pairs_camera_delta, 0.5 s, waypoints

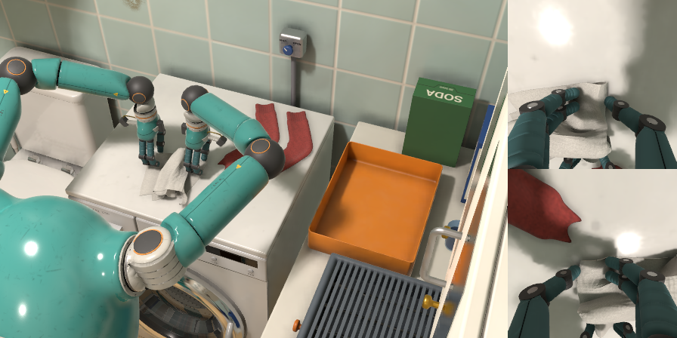R -150 -17 1830, -1 68 74, -37 68 -63, 35, tips 0 -26 145, 12 26 146, -12 26 146. L -275 -40 1855, 8 70 71, 29 -70 65, 35, tips 0 26 145, 12 -26 146, -12 -26 146. Base. Camera 2181, -3 -69 -72

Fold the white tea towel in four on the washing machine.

R: position x=+0 y=+5 z=+5 rotation rx=+0.1 ry=-0.3 rz=+0.4 grip=+4 thumb thumb_x=+0 thumb_y=-1 thumb_z=+1 index index_x=+0 index_y=+1 index_z=+0 middle middle_x=+0 middle_y=+0 middle_z=+1 | L: position x=+0 y=+5 z=+5 rotation rx=+0.0 ry=+0.1 rz=+0.0 grip=+4 thumb thumb_x=+0 thumb_y=+1 thumb_z=+0 index index_x=+0 index_y=+0 index_z=+1 middle middle_x=+0 middle_y=+0 middle_z=+0 | base forward=+0 left=+1 turn_left=+0.0
